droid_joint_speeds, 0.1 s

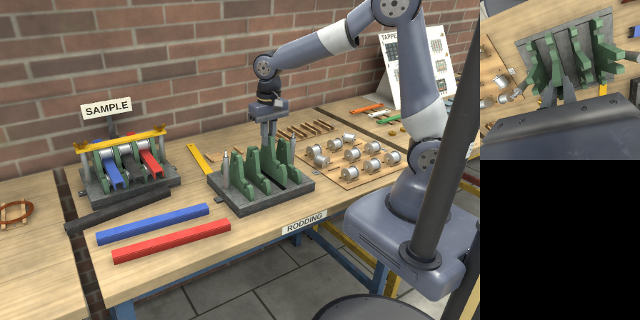R joints -34 29 86 2 67 33, 418 245 150, -5 0 -100, 1 100 0, 14. Torso joints 484. Base. Camera -373 806 633, 75 -44 -50, -51 -86 0

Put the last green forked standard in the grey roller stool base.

[0.03, 0.06, -0.03, 0.08, 0.05, -0.06, 1.00, 0.000, 0.000, 0.000, 0.00]
